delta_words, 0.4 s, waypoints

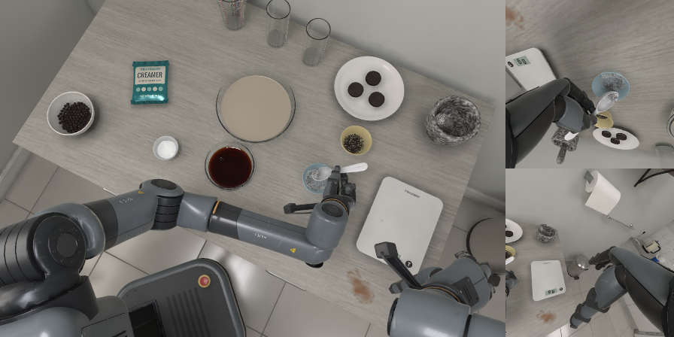R 275 647 -17, 0 100 0, 95 0 32, 96, tips 17 -13 122, 29 106 123, 6 107 125, -18 107 121. L 198 949 221, 18 32 93, -39 -84 37, 0, tips 17 -40 123, 24 -55 124, 6 -53 123, -14 -43 57. Camera 1053, -1 97 24, 100 1 0

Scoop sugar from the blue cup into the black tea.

R right 0 L left 51 up 29 away 20 ccw 14t501489496i499506498m500506497r500500500
